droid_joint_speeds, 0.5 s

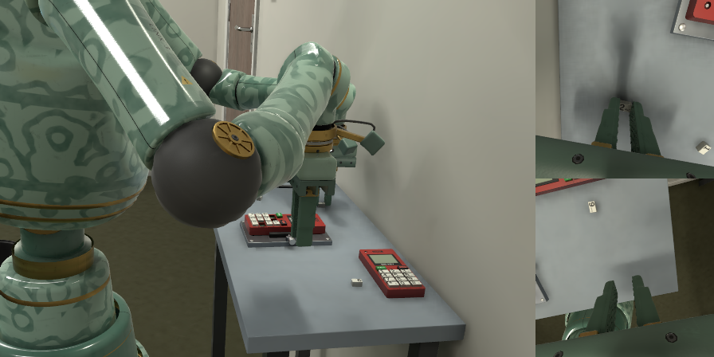R joints 40 46 -53 125 100 -128 108, 358 -208 879, 1 -1 -100, 1 -100 1, 20. L joints 44 18 -48 82 78 -119 -12, 489 140 798, 0 0 -100, -100 6 0, 14. Torso joints 348. Base. Camera 160 -924 1196, 19 93 -31, 98 -18 6

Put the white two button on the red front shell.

[0.00, 0.00, 0.00, 0.00, 0.00, 0.00, 0.00, 0.82, 0.04, 0.02, -0.04, 0.32, 0.32, -0.38, 1.02, 0.92, 0.000, 0.000, 0.000, 0.000]
